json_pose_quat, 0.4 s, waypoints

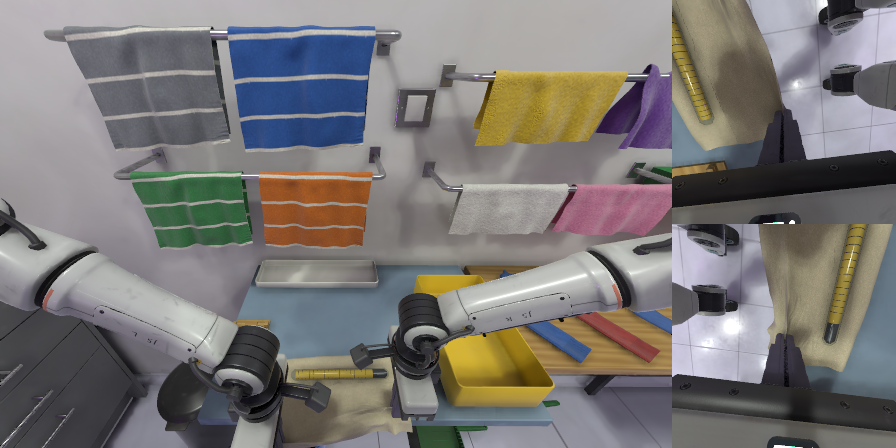R 384 -120 19, 0 0 -100, 100 -1 0, 2. L 331 104 19, 0 0 -100, -100 1 0, 2. Base. Head 0 32. Camera 160 0 576, 85 0 -53, 0 -100 0
{"right": {"position": [0.384, -0.120, 0.019], "rotation": [0.000, 0.711, 0.703, 0.000], "gripper": 0.002}, "left": {"position": [0.331, 0.104, 0.019], "rotation": [0.000, -0.703, 0.711, 0.000], "gripper": 0.002}, "base": [0.000, 0.000, 0.000], "head": [-0.001, 0.557]}

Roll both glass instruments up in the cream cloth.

{"right": {"position": [0.384, -0.120, 0.022]}, "left": {"position": [0.331, 0.104, 0.026], "rotation": [0.000, -0.703, 0.711, 0.001], "gripper": 0.000}}
